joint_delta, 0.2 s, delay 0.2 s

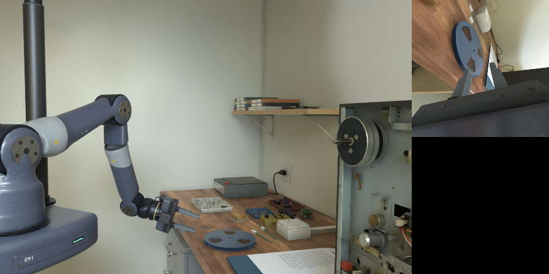R joints -95 80 78 79 -68 68, 216 540 66, 88 39 -27, 26 10 96, 40. Torso joints 541. Camera 806 -439 434, -49 87 -6, 87 49 0

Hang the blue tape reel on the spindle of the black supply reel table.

R601460446508667397500
